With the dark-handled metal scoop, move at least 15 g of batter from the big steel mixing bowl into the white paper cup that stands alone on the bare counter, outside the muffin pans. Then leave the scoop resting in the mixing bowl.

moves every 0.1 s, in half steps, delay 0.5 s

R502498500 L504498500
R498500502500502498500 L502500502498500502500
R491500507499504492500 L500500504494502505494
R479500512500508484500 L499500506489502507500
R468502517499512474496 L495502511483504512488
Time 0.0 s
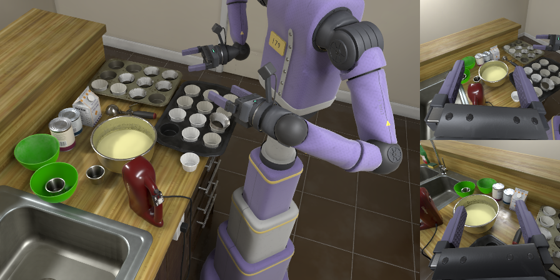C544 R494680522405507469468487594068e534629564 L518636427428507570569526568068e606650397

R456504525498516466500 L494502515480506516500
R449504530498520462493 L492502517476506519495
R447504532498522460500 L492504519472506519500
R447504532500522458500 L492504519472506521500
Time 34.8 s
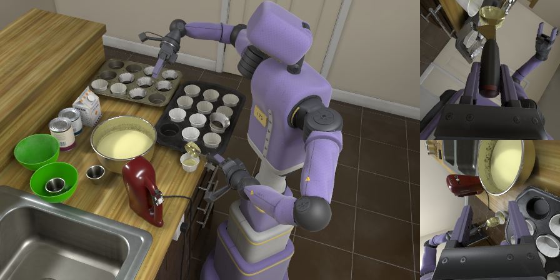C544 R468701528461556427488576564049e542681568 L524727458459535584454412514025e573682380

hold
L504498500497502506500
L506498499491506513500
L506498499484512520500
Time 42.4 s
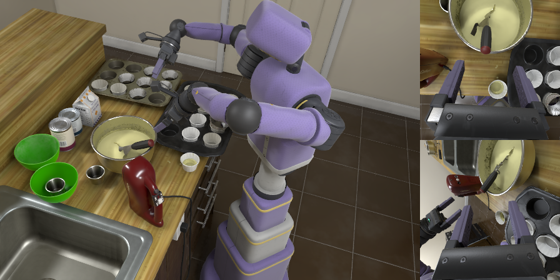C544 R468701528461556427488576564049e543682567 L479707476442579521535500594068e534649420

hold
hold
hold
hold
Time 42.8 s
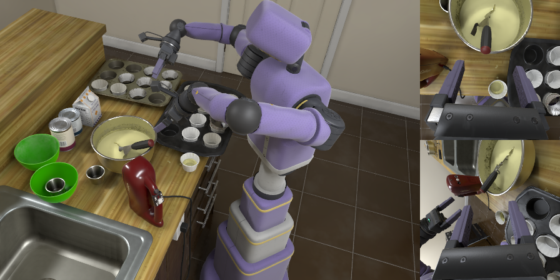C544 R468701528461556427488576564049e543682567 L479707476442579521535500594068e534649420

hold
hold
hold
hold
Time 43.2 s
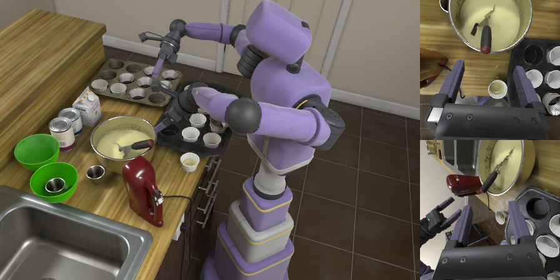C544 R468701528461556427488576564049e543682567 L479707476442579521535500594068e534649420

done
